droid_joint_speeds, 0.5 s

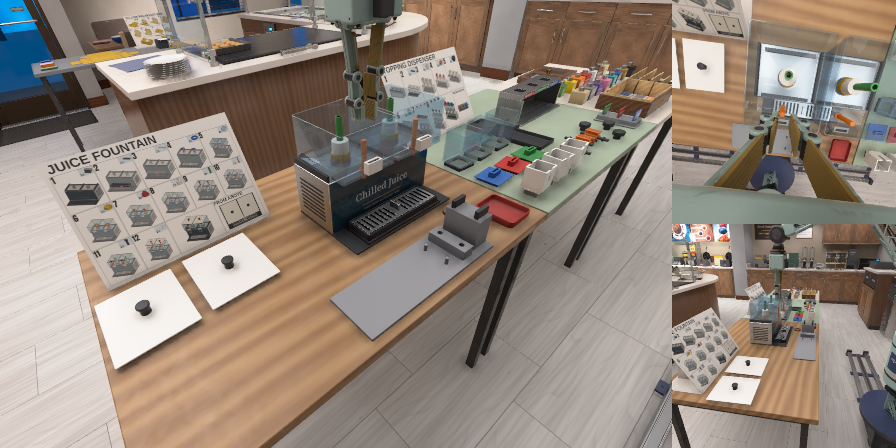R joints 27 35 79 0 66 -1, 796 -382 313, 0 0 -100, -42 -91 0, 22. Torso joints 23. Base. Camera 518 269 558, 39 -69 -61, -89 -45 -6

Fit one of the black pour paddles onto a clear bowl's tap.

[0.13, -0.26, 0.53, 0.01, -0.38, -0.13, 0.69, 0.000, 0.000, 0.000, 0.000]
